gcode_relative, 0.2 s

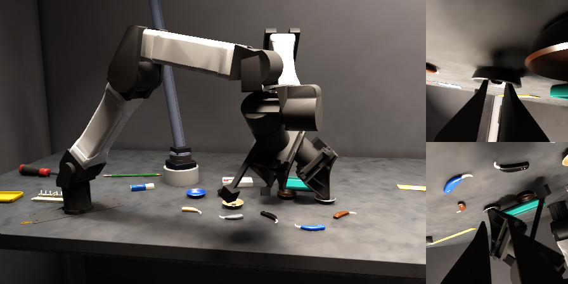R 398 3 99, -33 64 -69, -92 -37 9, 24. L 337 214 17, 46 58 -67, -78 62 0, 19. Camera 907 -462 321, -83 52 -20, 53 85 0

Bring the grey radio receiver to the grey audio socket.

T2 G91 G1 X0.0 Y0.0 Z0.0 A0.1 B-0.1 C0.0 S13.0
